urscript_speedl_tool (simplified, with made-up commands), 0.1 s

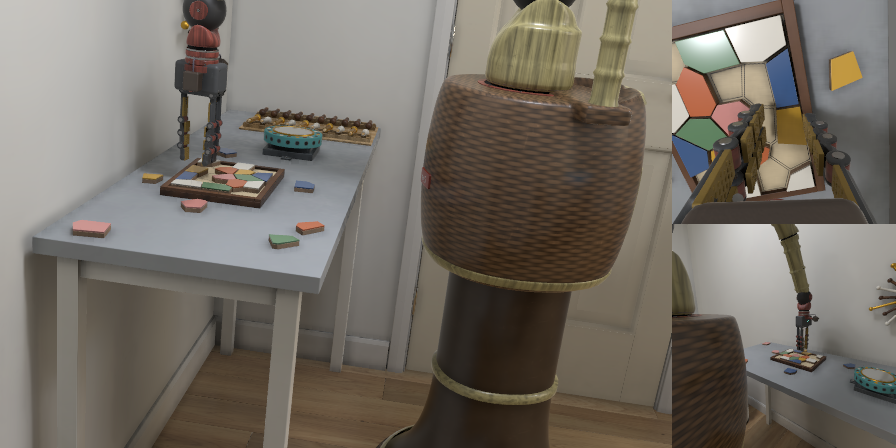R -238 394 1618, 0 100 1, -96 0 29, 41. Base. Camera 457, 3 30 95, 99 -10 0

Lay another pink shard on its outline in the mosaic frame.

speedl(in_tool([0.193, -0.078, -0.016, 0.00, 0.00, -0.13]), a=5)
rq_move(148)
set_base([0.000, 0.000, 0.00])
